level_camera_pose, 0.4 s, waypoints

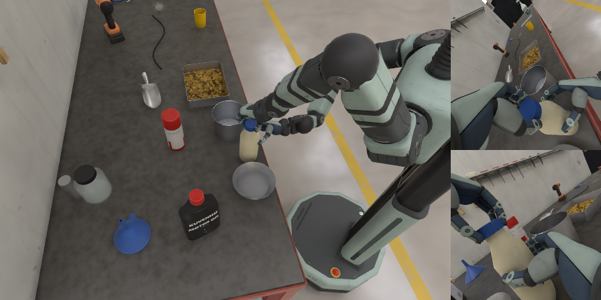R 88 812 646, -70 10 -71, -71 -1 70, 59, tips 19 3 105, 20 74 106, 2 74 105, -12 73 102. L 81 732 636, 0 100 0, 64 0 -76, 36, tips 12 -15 104, 18 -64 105, 4 -64 105, -10 -58 102. Camera 910, -1 81 59, 100 1 0
R522703411430510429429499570059t500500500i500500500m500500500r500500500 L520683409500600500564500424036t500500500i500500500m500500500r500500500

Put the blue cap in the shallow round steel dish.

R522703412430510429429499570044t498519499i499489500m501494499r500498500 L520683409500600501599500485021t503482497i499509499m500507499
